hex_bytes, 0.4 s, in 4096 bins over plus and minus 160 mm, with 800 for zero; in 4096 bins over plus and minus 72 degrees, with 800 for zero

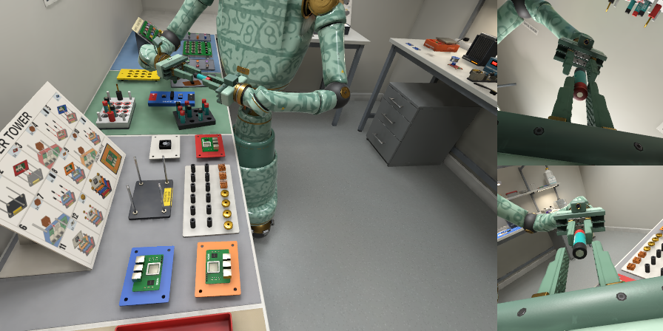R -153 392 905, 84 1 -54, -54 6 -84, 32. L -99 393 872, -84 -1 54, -53 19 -82, 17. Base. Camera 1488, 6 65 76, 100 -9 0

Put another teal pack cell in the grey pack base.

7FB7FE888800800800B5F800800800800800800EB8800800800
